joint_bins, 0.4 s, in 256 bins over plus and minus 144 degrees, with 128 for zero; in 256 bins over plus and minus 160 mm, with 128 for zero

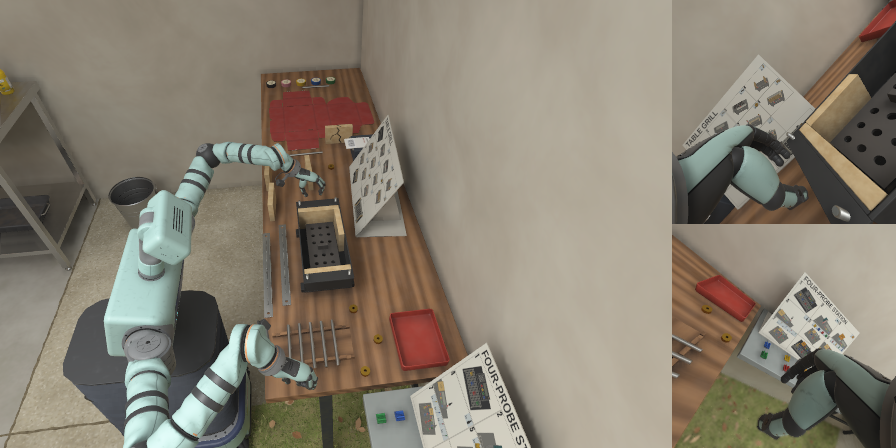R joints 103 104 -54 120 122 -109 97, 491 -351 1051, 0 0 -100, 94 -34 0, 31, tips 13 9 104, 13 69 105, 5 37 62. L joints 83 98 -47 106 104 -77 58, 584 369 1007, 12 0 -99, -99 1 -12, 38, tips 13 -14 105, 18 -65 105, 3 -65 105. Torso joints 124. Base. Camera 523 -783 2026, 9 69 -72, 99 -13 0

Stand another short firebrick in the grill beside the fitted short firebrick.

128 128 128 128 128 128 128 98 128 128 128 128 128 128 128 128 128 121 143 126 127 139 140 110 121 128 128 128 128 128 128 128 128 128 128 128 128 128
